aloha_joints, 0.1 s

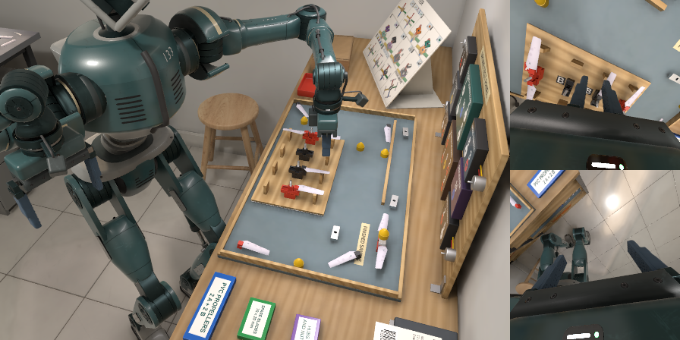R joints 133 78 -97 130 -60 110 -125, 280 -302 1059, 0 0 -100, 4 -100 0, 110. L joints 84 71 -86 119 85 -90 85, 393 315 877, 3 3 -100, 61 -79 -1, 26. Torso joints 325. Base. Camera 910 -468 1589, -54 54 -65, 73 69 -3
[1.462, 1.239, -1.497, 2.070, 1.477, -1.565, 1.483, 0.24, 2.318, 1.353, -1.699, 2.271, -1.043, 1.915, -2.182, 1.00, 0.325, 0.000, 0.000, 0.000]

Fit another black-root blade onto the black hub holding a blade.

[1.512, 1.018, -1.544, 1.902, 1.453, -1.572, 1.642, 0.24, 2.326, 1.345, -1.693, 2.258, -1.030, 1.925, -2.182, 1.00, 0.319, 0.000, 0.000, 0.000]
